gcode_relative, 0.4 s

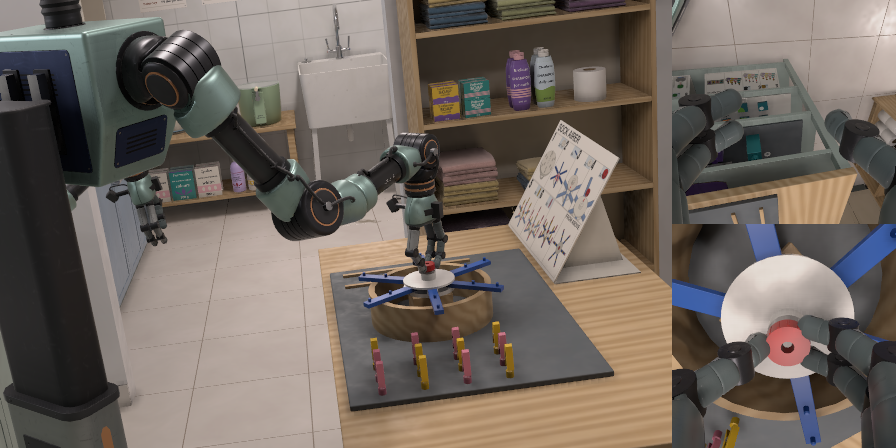R 533 -362 128, 0 0 -100, 100 -4 0, 17, tips 0 -17 144, 12 17 146, -12 17 146. L 416 279 175, 25 0 -97, 79 58 20, 54, tips 0 36 145, 12 -35 147, -12 -35 146. Base. Camera -958 -1310 789, 75 59 -30, 58 -80 -12

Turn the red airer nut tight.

T1 G91 G1 X1.6 Y1.7 Z-0.7 A-0.1 B-0.1 C-49.6 S2.2
T2 G91 G1 X0.0 Y0.0 Z0.0 A0.0 B0.0 C0.0 S54.8
